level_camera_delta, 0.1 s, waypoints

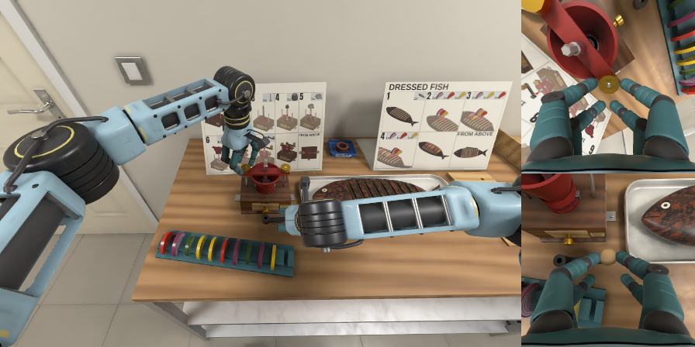R 94 478 295, -1 84 55, 100 0 2, 18, tips 17 -17 132, 19 17 132, -19 26 131, -19 -27 131. L -56 410 432, 0 100 0, -61 0 -79, 29, tips 19 23 130, 19 -22 130, -19 -11 130, -19 10 131. Base. Head 0 46. Camera 554, 0 72 69, 100 0 0

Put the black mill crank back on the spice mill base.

R500455503500499500486t500505499i500493498m500500500r500500500 L499500499500499500517t500511500i500491500m500484500r500517500 B500500500 E499500
